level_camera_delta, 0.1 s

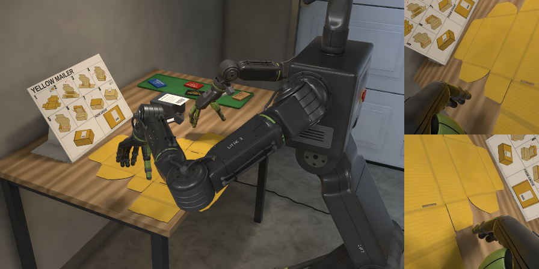R 34 776 1525, 15 98 14, -98 16 -13, 96, tips 15 -12 123, 21 106 124, 4 106 125, -13 107 122, -28 104 102. L -179 726 1104, -1 99 -16, 57 -13 -81, 96, tips 15 12 123, 21 -106 124, 4 -106 125, -13 -107 122, -28 -104 102. Base. Camera 1655, 1 48 88, 100 -1 0

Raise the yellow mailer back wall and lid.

R500504500t500500500i500500500m500500500r500500500l500500500 L499536494498507500500 B500500500
